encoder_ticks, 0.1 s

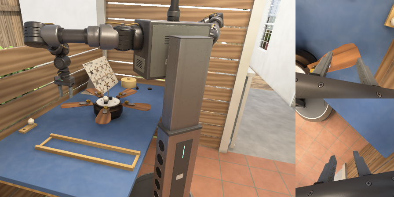R joints 115 52 -122 125 -72 6 56, 426 -349 1067, 0 0 -100, 97 24 0, 40. L joints 94 75 -117 109 -67 -6 -98, 385 510 946, 0 0 -100, 65 76 0, 56. Torso joints 840. Base. Camera -854 597 1436, 81 -43 -39, -45 -89 6
3359,2638,664,3475,1229,2115,2690,40,3122,2896,712,3290,1280,1979,937,56,840,0,0,2048

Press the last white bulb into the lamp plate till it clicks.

3358,2639,664,3474,1229,2115,2689,40,3084,2912,705,3147,1328,2017,790,56,840,0,0,2048
